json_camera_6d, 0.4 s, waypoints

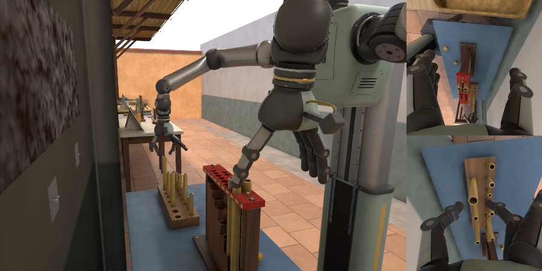R -188 79 1292, 0 98 19, 95 -6 30, 37, tips 0 -28 145, 23 103 129, 0 27 147, -23 102 129. L 126 64 448, -4 93 35, -95 7 -30, 126, tips 0 76 145, 23 -74 147, 0 -74 147, -23 -74 147. Base. Camera 567, 0 -98 -20
{"right": {"position": [-0.188, 0.079, 1.292], "rotation": [-0.311, -0.182, 0.933, 0.950, -0.063, 0.305], "gripper": 0.037, "thumb": [0.000, -0.028, 0.145], "index": [0.023, 0.103, 0.129], "middle": [0.000, 0.027, 0.147], "ring": [-0.023, 0.102, 0.129]}, "left": {"position": [0.126, 0.064, 0.448], "rotation": [0.301, 0.349, -0.888, -0.953, 0.069, -0.296], "gripper": 0.126, "thumb": [0.000, 0.076, 0.145], "index": [0.023, -0.074, 0.147], "middle": [0.000, -0.074, 0.147], "ring": [-0.023, -0.074, 0.147]}, "base": [0.000, 0.000, 0.000]}

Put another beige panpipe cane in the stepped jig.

{"right": {"position": [-0.190, 0.103, 1.297], "rotation": [-0.304, -0.176, 0.936, 0.953, -0.059, 0.298], "gripper": 0.024, "thumb": [0.000, -0.021, 0.145], "index": [0.023, 0.102, 0.130], "middle": [0.000, 0.018, 0.146], "ring": [-0.023, 0.101, 0.130]}, "left": {"position": [0.126, 0.064, 0.448], "rotation": [0.301, 0.349, -0.887, -0.953, 0.069, -0.296], "gripper": 0.126, "thumb": [0.000, 0.076, 0.145], "index": [0.023, -0.074, 0.147], "middle": [0.000, -0.074, 0.147], "ring": [-0.023, -0.074, 0.147]}, "base": [0.000, 0.000, 0.000]}
